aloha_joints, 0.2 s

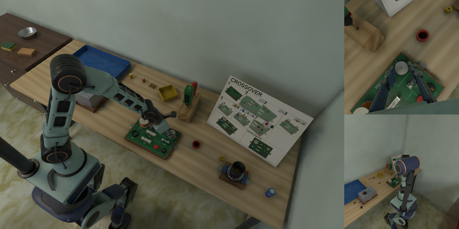R joints 40 22 0 125 1 10 -4, 413 -313 47, 31 -25 -92, -60 -80 1, 40. Torso joints 282. Base. Camera -121 -591 1010, 54 27 -80, 46 -89 1
[0.696, 0.378, 0.007, 2.186, 0.026, 0.171, -0.073, 0.29, 0.282, 0.000, 0.000, 0.000]

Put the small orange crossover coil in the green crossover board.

[0.698, 0.381, 0.009, 2.187, 0.027, 0.167, -0.074, 0.39, 0.281, 0.000, 0.000, 0.000]
